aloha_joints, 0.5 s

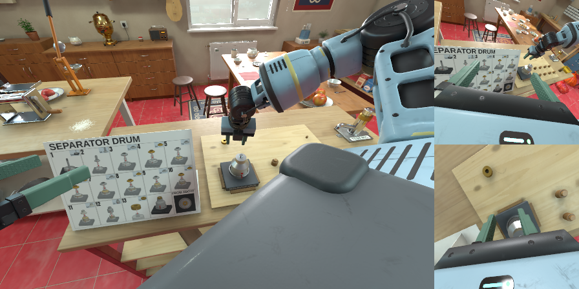R joints -31 125 26 116 -99 57 98, 450 -396 152, 22 -19 -96, -67 -74 0, 48. L joints 86 52 -56 138 64 -50 -141, 415 55 376, 49 -79 -38, -82 -57 12, 110. Torso joints 480. Base. Head -38 44. Camera 126 -51 586, 57 -44 -69, -62 -79 0
[1.509, 0.903, -0.972, 2.407, 1.125, -0.877, -2.463, 1.00, -0.549, 2.177, 0.451, 2.030, -1.731, 0.996, 1.709, 0.43, 0.480, 0.000, 0.000, 0.000, -0.664, 0.766]

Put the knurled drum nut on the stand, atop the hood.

[1.509, 0.904, -0.971, 2.406, 1.126, -0.876, -2.464, 1.00, -0.890, 2.311, 0.648, 1.371, -1.198, 0.995, 0.849, 0.40, 0.480, 0.000, 0.000, 0.000, -0.664, 0.766]
